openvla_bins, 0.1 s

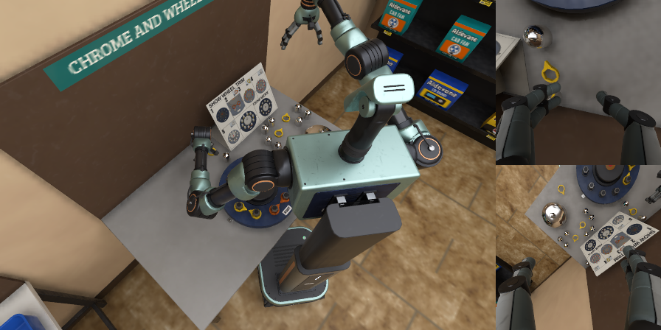R 212 -481 1085, 0 50 86, -99 11 -6, 126, tips 0 -75 146, 12 74 147, -12 74 147. L -223 -53 1381, -13 33 93, -54 77 -35, 53, tips 0 36 146, 12 -34 146, -12 -34 146. Base. Camera 1292, 0 -50 -87

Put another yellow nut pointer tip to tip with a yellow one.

128 128 128 128 128 128 255 128 128 128 128 128 128 128 128 128 134 113 139 119 136 132 107 128 128 128 128 128 128 128 128 128 128 128 128
